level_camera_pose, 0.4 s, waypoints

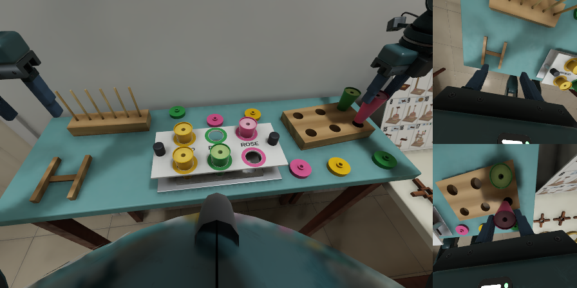R 399 286 395, 0 100 0, 97 0 22, 43. L -328 221 263, -1 100 0, 99 1 12, 68. Base. Head 0 50. Camera 418, 0 77 64, 100 0 0
R600572349500600500597500522043 L418555316499600500599501512068 B500500500 E500500

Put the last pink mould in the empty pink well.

R566559334500600500598500518039
